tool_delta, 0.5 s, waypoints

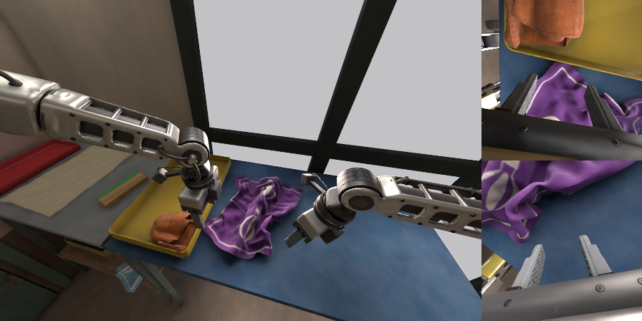R 146 426 214, -29 95 7, 82 21 53, 50. L -92 391 265, 0 100 0, 24 0 97, 68. Base. Head 0 39. Camera 478, 0 63 78, 100 0 0

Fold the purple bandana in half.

R502511507486492524542 L501499520500500500500 B500500500 E500500
